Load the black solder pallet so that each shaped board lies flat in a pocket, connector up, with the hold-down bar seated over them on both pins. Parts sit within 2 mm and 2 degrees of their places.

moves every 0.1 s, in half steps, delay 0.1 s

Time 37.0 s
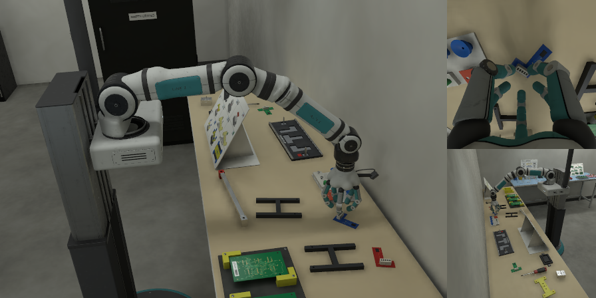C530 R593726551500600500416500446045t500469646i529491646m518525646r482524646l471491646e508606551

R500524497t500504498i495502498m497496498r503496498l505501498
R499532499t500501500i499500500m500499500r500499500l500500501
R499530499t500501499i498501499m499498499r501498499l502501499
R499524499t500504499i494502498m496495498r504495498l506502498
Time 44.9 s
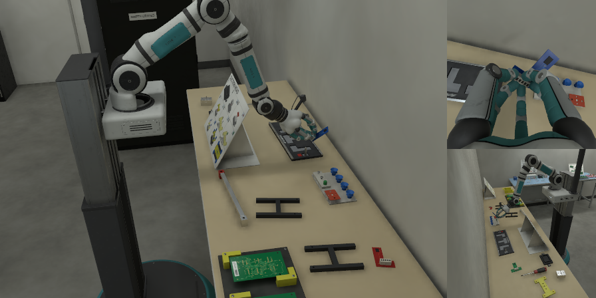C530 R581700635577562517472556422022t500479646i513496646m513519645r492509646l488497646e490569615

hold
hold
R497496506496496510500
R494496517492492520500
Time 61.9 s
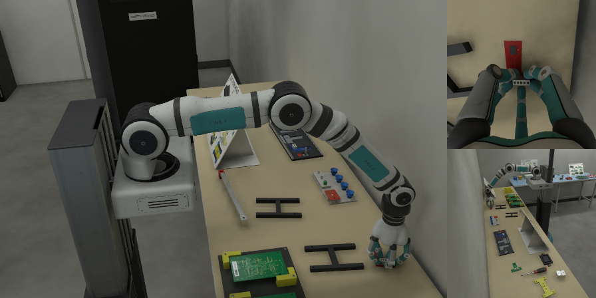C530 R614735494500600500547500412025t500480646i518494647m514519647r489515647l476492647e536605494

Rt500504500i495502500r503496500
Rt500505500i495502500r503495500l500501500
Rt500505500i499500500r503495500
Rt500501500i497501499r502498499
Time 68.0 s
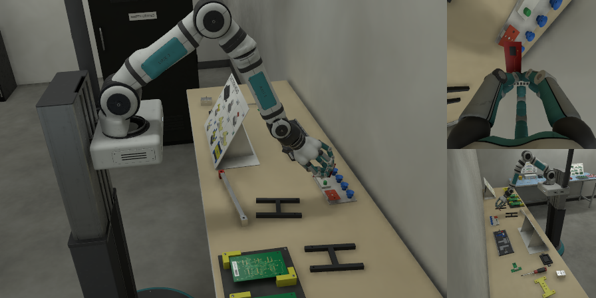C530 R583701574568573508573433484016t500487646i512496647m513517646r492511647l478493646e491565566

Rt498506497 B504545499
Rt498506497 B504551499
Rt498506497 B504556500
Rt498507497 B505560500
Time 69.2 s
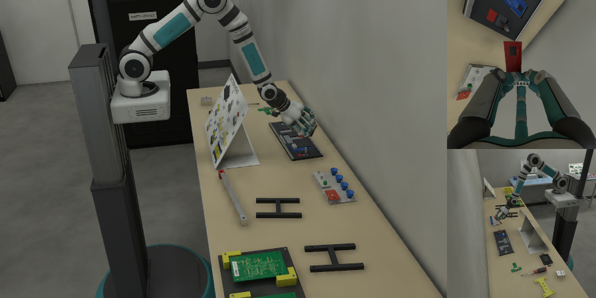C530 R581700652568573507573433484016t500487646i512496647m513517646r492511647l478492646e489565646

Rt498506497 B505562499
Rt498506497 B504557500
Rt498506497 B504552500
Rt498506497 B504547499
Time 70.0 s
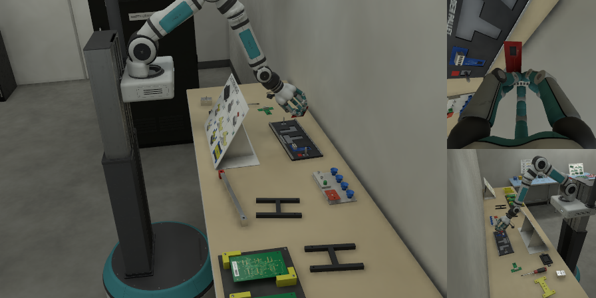C530 R581701695568573507573433484016t500487645i512496647m513517646r492511647l478492645e489565686

Rt498506497r511485488l514506492 B501510500
Rt498506496
Rt498506496
Rt498506497
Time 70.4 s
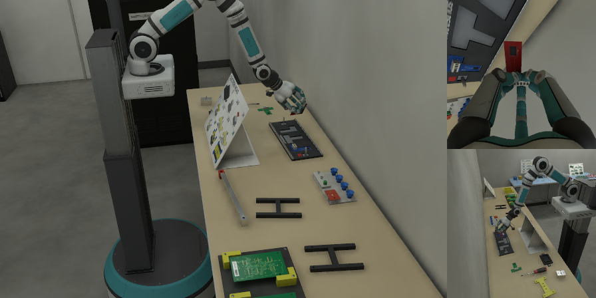C530 R580700698568573507573433484016t500487645i512496647m513517646r492511646l478492645e489565688

Rt498506497
Rt498506497
Rt498506497
Rt498506497
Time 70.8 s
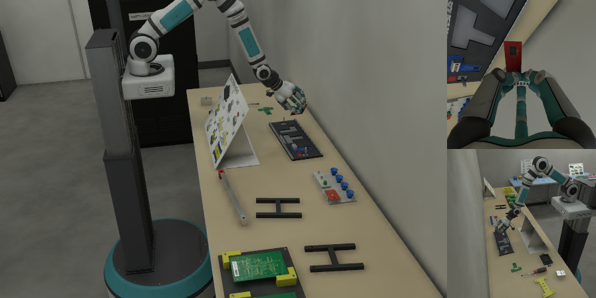C530 R580700698568573507573433484016t500487645i512496647m513517646r492510646l478492645e489565689

Rt498506497
Rt498506497
Rt498506497
R499498501496496504500t498506496
R497496506487486513500t498506496
R496496516480476520500t498506497
R495500526475468528500t498506497
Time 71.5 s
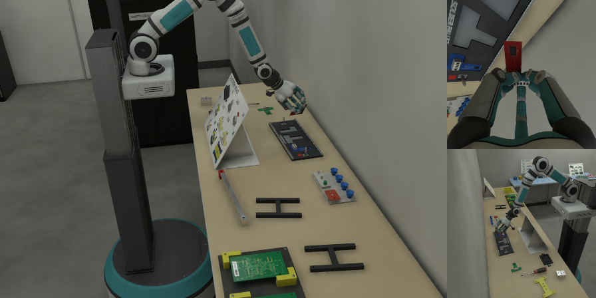C530 R580700699563577507578437493016t500487645i512496647m513517646r492510646l478492645e488564689

R495510534472460534500t498506497
R495520542472452537500t498506497
R492532545475448537500t498506497
R492546545479448538500t498506497
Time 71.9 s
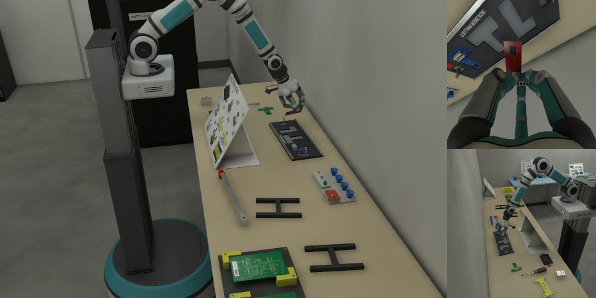C530 R579704707539592506587461531016t500487645i512496647m513517646r492510646l478492645e491569694

R493554541480450537500t498506497
R495558534485456533500t498506497
R493558524489464526500t498506497
R494552514493474518500t498506497
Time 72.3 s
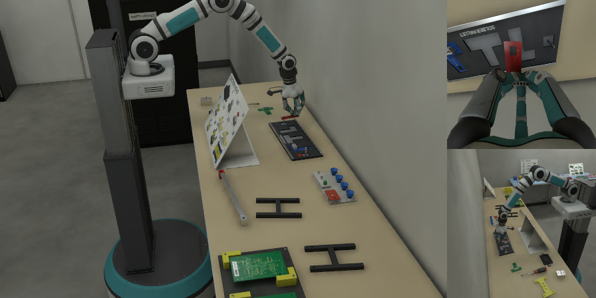C530 R577717716512599502576489563016t500487646i512496647m513517646r492510646l478492645e498585699

R497542509496482513500t498506497
R497534503499488507500t498506497
R497528500500494506500t498506497
R499522499500498503500t498506497l514507493
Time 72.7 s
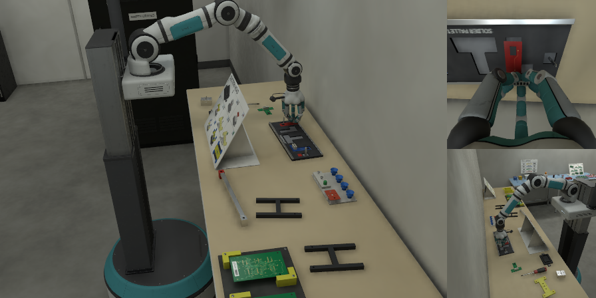C530 R576726718503600500568497573016t500487646i512496647m513517646r492510646l478492645e501595701

R499516499t498506497
Rt498506497
Rt498506497l515507492
Rt498506497
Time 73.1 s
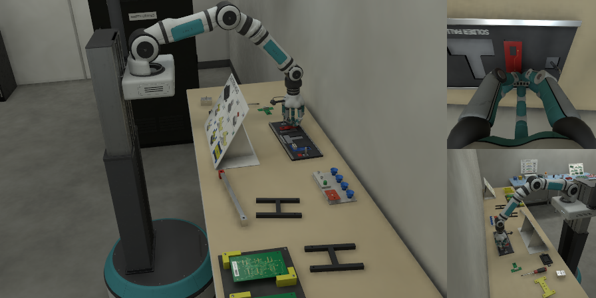C530 R576729718502600500568498573016t500487646i512496647m513517646r492510646l478492646e502597701

Rt498506497
Rt498506497
Rt498506497
Rt498506497
Rt498506497
R499500496504500499500t498506497
R499506496514498497500t498506497
R500508494517496494500t498506497
R500508494511498494500t498506497
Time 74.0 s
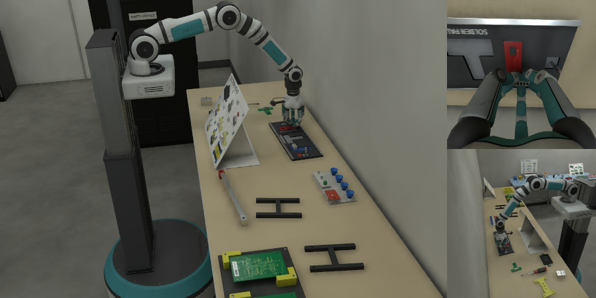C530 R576730718504600507567492574016t500487646i512496647m513517646r492511646l478492646e502596698

R499506496506500497500t498506497
R497504497504500499500t498506497
R497500497504500501500t498506497
R494498497504500501500t498506497
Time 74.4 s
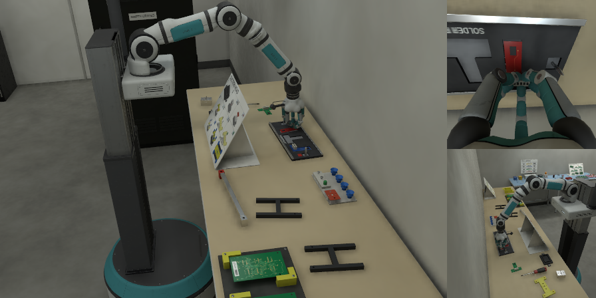C530 R576732718506599511567488574016t500487646i512496647m513517646r492511646l478492646e502597697

R494498497503500503500t498506497
R497500497503500506500t498506497
R499502496501500507500t498506497
R500502497500500508500t498506497
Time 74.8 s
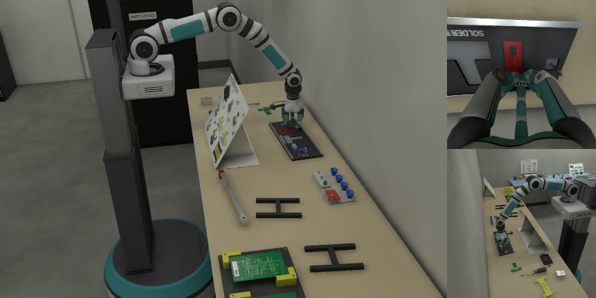C530 R576732718502599513567488573016t500487646i512496647m513517646r492511646l478493646e503598696

R500502497499500507500t498506497m490490494
R500502494t498506497
R499500496496498501500t498506497
R499500499490500499500t498506496
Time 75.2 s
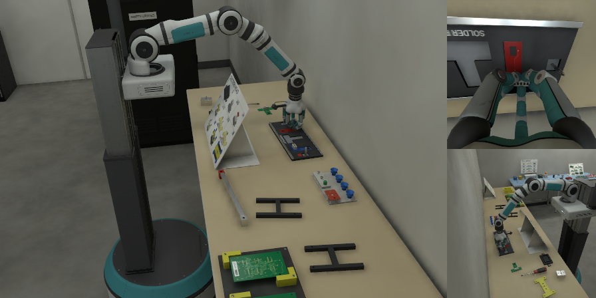C530 R576733717498599512567492573016t500487646i512496647m513518646r492511646l478493645e504601697

R499502501487500496500t498506496m490490493
R499502501487500496500t498506496
R499500501490500499500t498506497l514506492
R500498500493500499500t498506497
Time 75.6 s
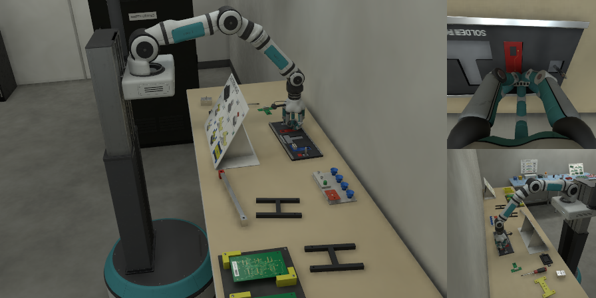C530 R576734717500600503567497574016t500487645i512496647m513518646r492511646l478493645e503601700

R499498499496500499500t498506497
Rt498506497
Rt498506497
Rt498506497
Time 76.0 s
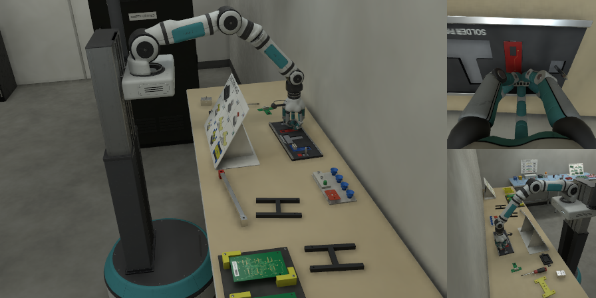C530 R576734718501600501567499574016t500487646i512496647m513518646r492511646l478493645e503601701

Rt498506497
Rt498506497
Rt498506497
Rt499503498i494505496m494494496r506491494l508504496
Rt500501500i499500500m499499500r501499500l501500500
Rt500499500i501500500m500501500r500501500l499500500
Ri501500500m500501500
Rt500499499m500501499r500500499l500500499
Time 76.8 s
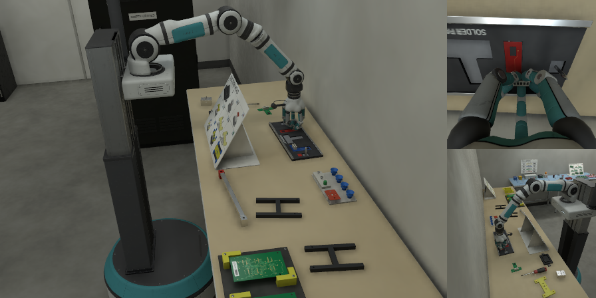C530 R576734718501600501567499574020t500486646i513496647m514519647r491513647l476492646e503601701

Rt500498499i502500499m501501499r500500499l499500499
Rt500495500i505499500m503503500r498503499l496499500
Rt500490501i512496500m505506500r493509499l492497501
Rm504505500r494508499l493498501
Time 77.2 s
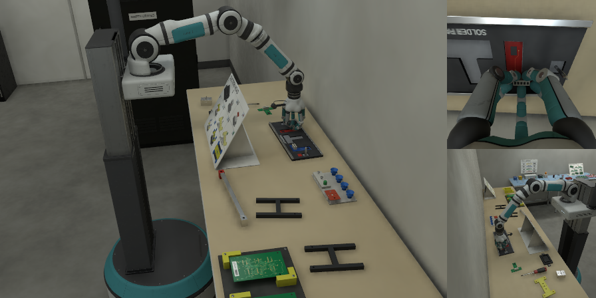C530 R576734717501600501567499574028t500481646i517495646m516522646r489515646l473491646e503601701

Ri507497500m502502500r496506500l496499501
Ri503499500m500499500l500500501
Rm498498500r500500501
Rm498498500l502500500
Rm498498500
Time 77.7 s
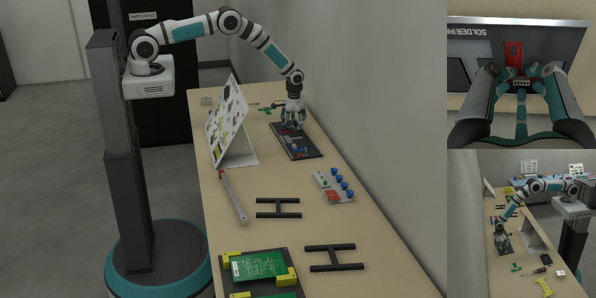C530 R576734717501600501567499574037t500475646i524492646m517523646r485521646l470490647e503601701

Rm498498500l502501499
R499486499t500495500i504499500m501502500r497504500l496499500
R499458499t500494500i505499500m502503500l495499500
R499432501500498494500l496499500
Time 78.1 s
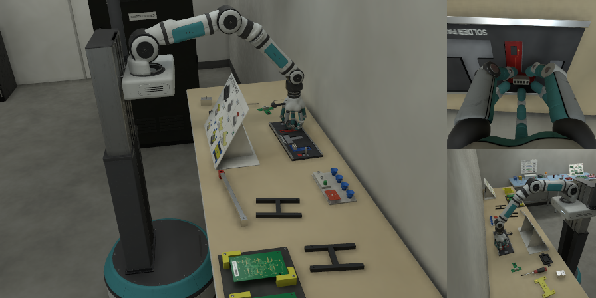C530 R577730718501600501567499574041t500471646i527491646m517523646r484523647l468490647e502598700

R497418506501492484500l499500500
R499422513504488473500l501500500
R500434520507484465500l502501500
R500448523508482460500l503501500
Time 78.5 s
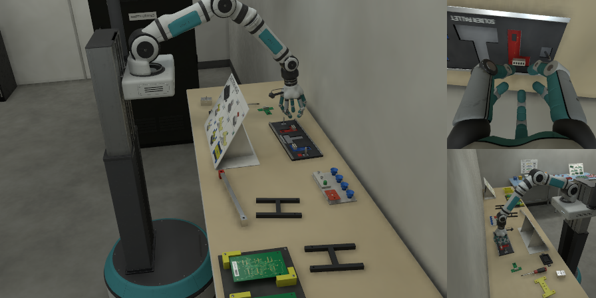C530 R577715721519598504559485579045t500469646i529491646m518525646r482525647l468490647e496580701

R500458525508482458500l503501500
R500464528507482456500
R502468533505482455500
R502470535505480455500l501500500
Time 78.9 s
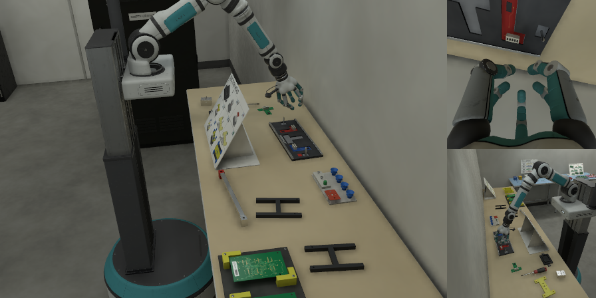C530 R579706728548587513539465585045t500469646i529491646m518525646r482525647l470491647e490570702

R500474542502478455500
R499476558498472456500
R496482575493466459500
R488488592486460466500
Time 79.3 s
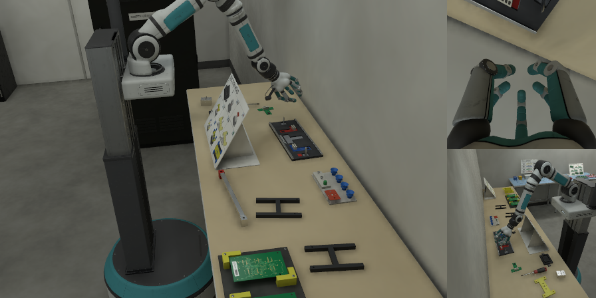C530 R580701741569568525508459591045t500469646i529491646m518525646r482525647l471490646e488570707

R473494602477454475500
R457496604470452482500
R441498597467452488500
R436504583466454500500
